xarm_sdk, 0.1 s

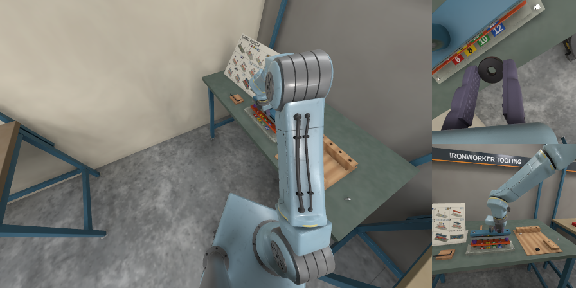R 599 155 171, 19 -38 -91, -89 -45 0, 26. Camera 5 210 700, 51 20 -84, 36 -93 0
arm.set_servo_cartesian([598.6, 155.0, 171.0, 179.9, -25.0, -63.5])
arm.set_gripper_position(311)

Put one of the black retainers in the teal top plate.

arm.set_servo_cartesian([641.4, 172.5, 184.0, 179.9, -25.0, -54.5])
arm.set_gripper_position(0)
